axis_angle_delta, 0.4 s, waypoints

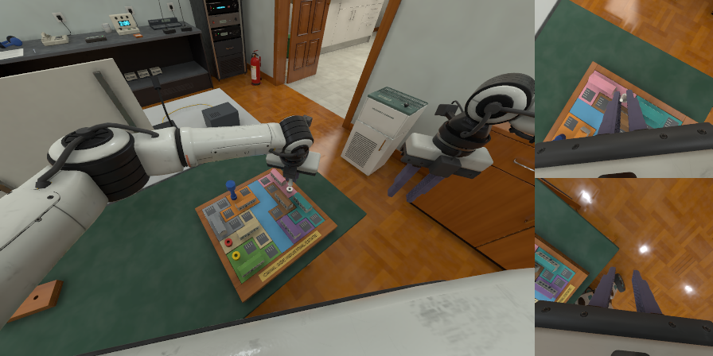R 349 -410 948, 0 0 -100, -54 -84 0, 34. L 504 -156 884, 34 -16 -93, -44 -90 0, 12. Base. Camera 145 -13 1342, 62 -11 -77, -17 -99 0

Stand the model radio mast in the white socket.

right position: 0.0 0.0 0.0; rotation: 0.97 0.11 -0.19 0.1
left position: 0.3 -0.1 -1.2; rotation: -0.60 -0.74 -0.29 0.5; gripper: 0.0
base: 0.0 0.0 0.0
